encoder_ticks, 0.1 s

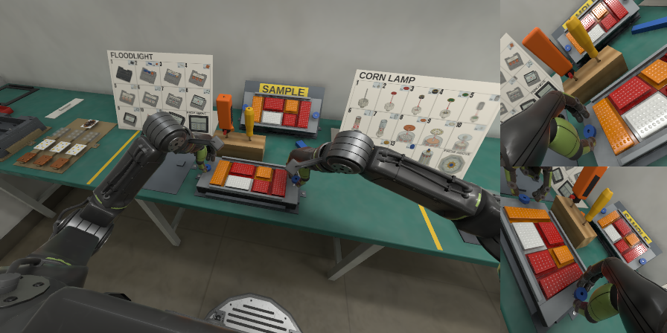R joints 70 35 -73 115 51 -76 48, 466 -43 72, -1 0 -100, 87 50 -1, 18, tips 15 30 124, 23 63 125, 6 63 125, -10 43 56, -22 42 51. L joints 32 39 -22 122 34 -99 35, 470 233 72, -1 0 -100, -100 1 1, 33, tips 15 -23 125, 24 -71 126, 6 -71 125, -10 -40 66, -22 -39 60. Torso joints 350. Base. Head 12 48. Camera 99 17 512, 65 14 -74, 21 -98 0
2847,2442,1212,3357,2623,1186,2590,18,15,30,124,23,63,125,6,63,125,-10,43,56,-22,42,51,2413,2489,1802,3441,2440,923,2451,33,15,-23,125,24,-71,126,6,-71,125,-10,-40,66,-22,-39,60,350,0,0,2048,2185,2595

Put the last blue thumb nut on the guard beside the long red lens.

2842,2439,1209,3350,2617,1192,2587,3,16,43,121,23,58,123,6,56,122,-11,42,56,-21,41,52,2413,2489,1802,3441,2440,922,2451,33,15,-23,125,24,-71,126,6,-71,125,-10,-41,66,-22,-39,60,350,0,0,2048,2186,2595
